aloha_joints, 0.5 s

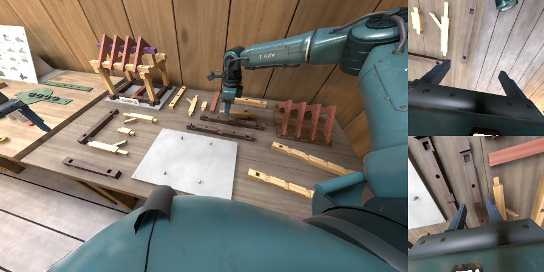R joints 110 35 -124 79 -69 72 -25, 544 -244 74, 0 -1 -100, 87 -49 0, 44. L joints 133 67 -125 104 -73 91 -87, 422 361 183, 0 -1 -100, -87 50 0, 110. Torso joints 296. Base. Head -15 48. Camera 105 -20 443, 65 -17 -74, -26 -97 0
[2.320, 1.166, -2.177, 1.817, -1.280, 1.595, -1.520, 1.00, 1.915, 0.619, -2.170, 1.386, -1.212, 1.258, -0.430, 0.40, 0.296, 0.000, 0.000, 0.000, -0.263, 0.838]

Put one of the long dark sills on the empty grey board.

[2.320, 1.166, -2.177, 1.818, -1.280, 1.595, -1.520, 1.00, 1.852, 0.604, -2.178, 1.370, -1.240, 1.203, -0.425, 0.40, 0.296, 0.000, 0.000, 0.000, -0.261, 0.837]
